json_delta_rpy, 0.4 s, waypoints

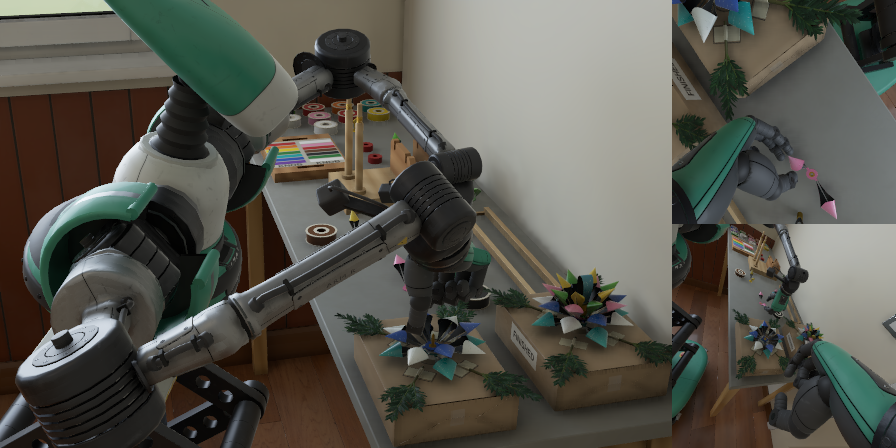R 415 -229 254, -8 8 -99, 25 97 6, 13, tips 17 27 106, 17 66 108, 6 44 74, -10 40 66, -22 39 59. L 408 248 57, -28 65 -70, -28 65 71, 21, tips 15 -28 125, 24 -65 126, 7 -65 126, -10 -40 66, -22 -39 60. Base. Camera 421 -1122 774, -10 90 -42, 99 11 0

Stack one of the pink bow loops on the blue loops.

{"right": {"position": {"x": -0.1, "y": 0.4, "z": 0.1}, "thumb": {"thumb_x": 0.0, "thumb_y": 0.5, "thumb_z": 0.1}, "index": {"index_x": -0.1, "index_y": -0.1, "index_z": -0.1}, "middle": {"middle_x": -0.1, "middle_y": 0.1, "middle_z": 0.2}, "ring": {"ring_x": 0.0, "ring_y": -0.1, "ring_z": 0.0}, "little": {"little_x": 0.2, "little_y": 0.0, "little_z": 0.0}}, "left": {"position": {"x": -10.2, "y": 19.9, "z": -24.4}, "rotation": {"roll": 0.0, "pitch": 0.0, "yaw": 0.3}, "thumb": {"thumb_x": 0.1, "thumb_y": 0.0, "thumb_z": 0.0}, "index": {"index_x": 0.0, "index_y": -0.1, "index_z": 0.0}, "middle": {"middle_x": 0.0, "middle_y": -0.1, "middle_z": 0.0}, "ring": {"ring_x": 0.0, "ring_y": 0.0, "ring_z": -0.6}, "little": {"little_x": 0.3, "little_y": 0.0, "little_z": 0.2}}}
